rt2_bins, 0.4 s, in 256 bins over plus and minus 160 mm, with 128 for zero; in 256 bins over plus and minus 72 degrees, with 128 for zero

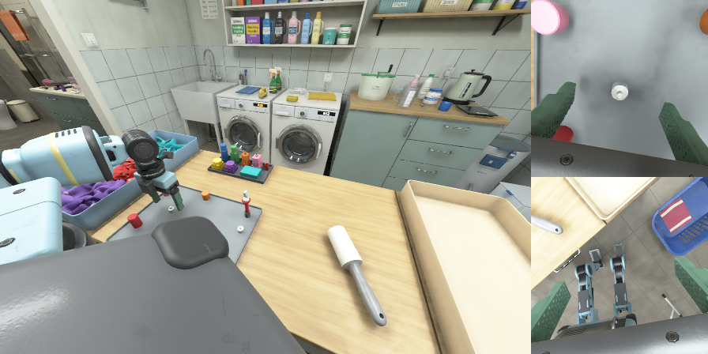R 388 -191 343, 0 0 -100, 0 -100 0, 110. L 218 581 46, 0 0 -100, 45 -89 0, 89. Base. Head 47 38. Camera 177 63 473, 53 58 -62, 73 -68 0

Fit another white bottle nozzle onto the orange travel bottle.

0 128 128 128 128 128 128 0 129 128 121 128 128 127 142 128 128 128 128 128
